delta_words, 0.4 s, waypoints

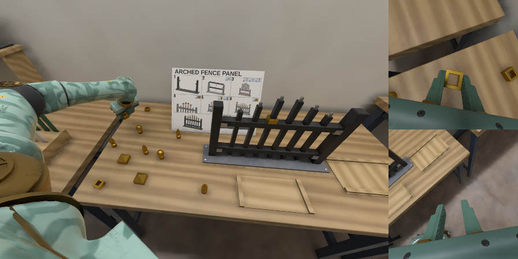R 548 157 -108, 29 86 41, 82 0 -58, 28. L -340 470 594, -38 87 32, 64 0 76, 28. Base. Head 35 44. Camera 551, 0 69 72, 100 0 0

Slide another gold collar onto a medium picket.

R right 0 L right 138 up 77 near 30 cw 13 close 10
